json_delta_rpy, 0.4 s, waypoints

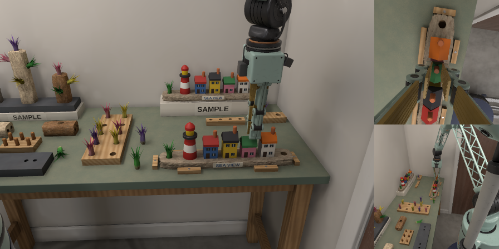R 780 -199 115, 0 0 -100, -72 -69 0, 22. Base. Camera 55 -567 544, 67 58 -46, 66 -76 -1

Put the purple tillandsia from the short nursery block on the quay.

{"arm": {"position": {"x": 0.6, "y": 0.1, "z": 13.5}, "grip": 0.35}, "base": {"forward": -0.1, "left": 0.0, "turn_left": 0.0}}
